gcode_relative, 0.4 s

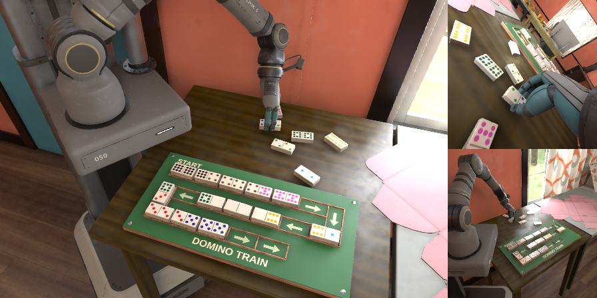R 243 385 30, 0 0 -100, 76 -65 0, 23, tips 13 22 104, 17 58 105, 3 59 105. Base. Camera 768 -93 637, -60 37 -71, 54 84 -2

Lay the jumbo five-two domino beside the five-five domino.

G91 G1 X42.8 Y-47.1 Z24.2 A0.1 B0.0 C-2.0 S8.4
M100 (middle) 0.9 -0.8 -1.0
